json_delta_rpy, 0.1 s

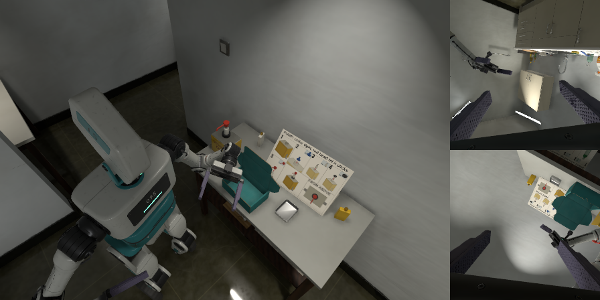R 323 -228 376, 47 88 -7, -83 41 -38, 128. L 338 146 374, 29 -96 -7, 91 29 -28, 128. Base. Camera 609 -250 1252, -33 56 -76, 86 51 0

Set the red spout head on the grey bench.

{"base": {"forward": 16.3, "left": 0.1, "turn_left": 1.7}}
